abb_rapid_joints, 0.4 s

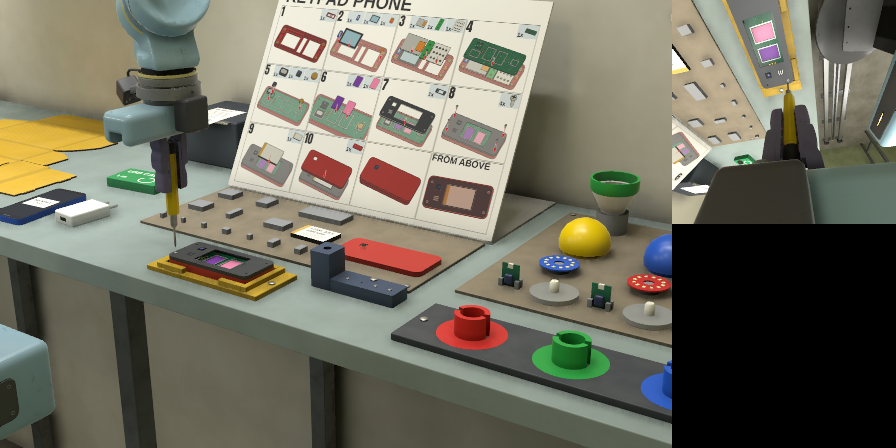R joints 6 18 -5 133 -6 35 70, 405 -61 103, -1 0 -100, -100 3 1, 12. Torso joints 525. Base. Camera -332 -830 421, 76 56 -34, 59 -81 -2
MoveAbsJ [5.7,17.6,-5.0,132.7,-6.3,35.4,69.6], vmax, fine, tool0;
g_MoveTo 11.6;
Set_torso [524.9];
Set_base [0.0,0.0,0.0];

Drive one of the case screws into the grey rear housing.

MoveAbsJ [18.2,17.6,10.4,133.2,-15.6,35.2,26.9], vmax, fine, tool0;
g_MoveTo 0.0;
